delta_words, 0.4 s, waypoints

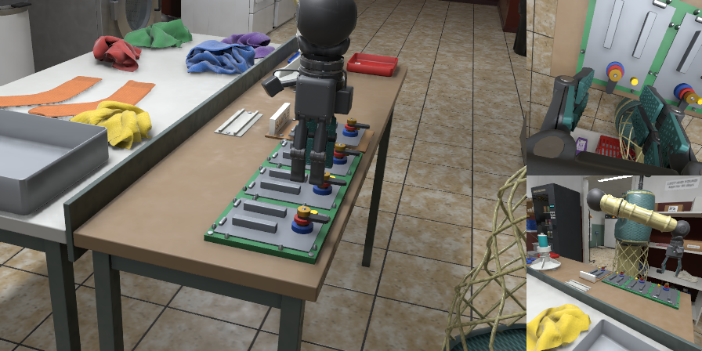R 98 383 870, 1 100 0, 30 0 96, 60. Camera 515, 2 42 91, 100 -5 0

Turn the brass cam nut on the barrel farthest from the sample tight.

R right 19 up 39 near 6 tipaway 0
